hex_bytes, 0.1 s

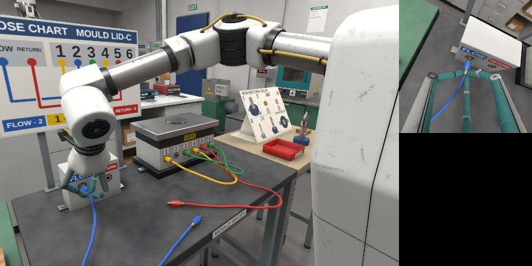R -281 355 525, -30 85 43, 82 0 57, 6, tips 0 -10 201, 6 6 201, -6 7 200. Base. Camera 429, 1 32 95, 100 -4 0

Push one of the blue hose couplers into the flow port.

8147FE80A800800800FC1800800800800800800800800800800800800
